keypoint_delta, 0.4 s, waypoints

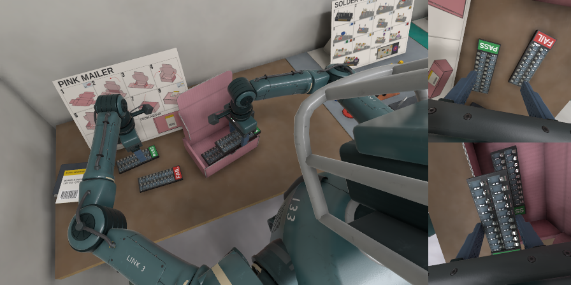R 50 660 439, 0 100 1, -54 -1 84, 55. L -286 655 396, 0 100 -1, 47 -1 -88, 77. Base. Camera 1572, -4 85 53, 100 5 0

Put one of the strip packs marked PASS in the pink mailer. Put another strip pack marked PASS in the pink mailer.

R451537507491500509504499491 L464499523499499498503500500 B501500500
